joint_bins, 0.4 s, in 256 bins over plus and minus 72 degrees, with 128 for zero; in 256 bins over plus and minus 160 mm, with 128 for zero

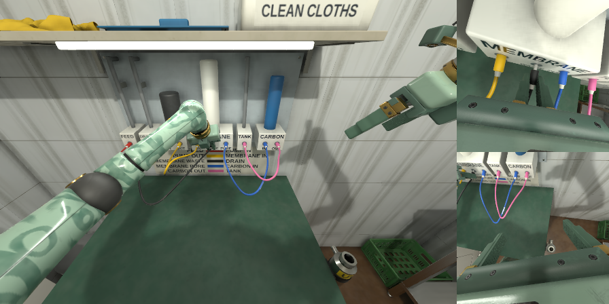R joints 107 70 -61 116 137 -117 69, 425 -307 486, 52 20 -83, 34 -94 -1, 110. L joints 77 11 -53 66 75 -99 75, 667 71 292, 52 -16 -84, -2 -98 18, 13. Torso joints 421. Base. Head 0 33. Camera 128 0 619, 84 0 -55, 0 -100 0

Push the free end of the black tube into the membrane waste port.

128 128 128 127 128 128 128 255 129 125 128 121 125 133 123 1 128 128 128 128 128 128
